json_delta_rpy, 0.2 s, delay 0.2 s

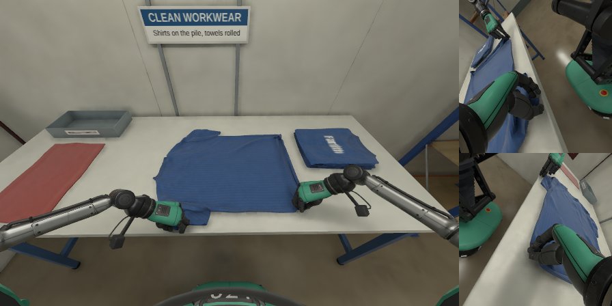R 387 -276 824, 0 -1 -100, 8 100 -1, 0, tips 15 40 126, 25 48 125, 7 55 127, -10 40 67, -22 39 60. L 312 189 815, 1 0 -100, -5 100 0, 21, tips 15 -27 124, 24 -65 126, 6 -62 125, -10 -40 66, -21 -39 59. Base. Head 0 43. Camera 98 0 1408, 71 0 -71, 0 -100 0

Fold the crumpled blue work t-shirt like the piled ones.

{"right": {"thumb": {"thumb_x": 5.1, "thumb_y": 26.7, "thumb_z": -21.9}, "index": {"index_x": -5.2, "index_y": -14.2, "index_z": -9.0}, "middle": {"middle_x": -1.8, "middle_y": -14.3, "middle_z": -10.7}, "ring": {"ring_x": 0.0, "ring_y": 0.0, "ring_z": -1.0}, "little": {"little_x": 0.0, "little_y": 0.0, "little_z": -1.0}}, "left": {"grip": 0.06, "thumb": {"thumb_x": -0.5, "thumb_y": -2.7, "thumb_z": 0.0}, "index": {"index_x": 0.1, "index_y": 3.5, "index_z": -0.8}, "middle": {"middle_x": 0.0, "middle_y": 3.1, "middle_z": 0.1}}}
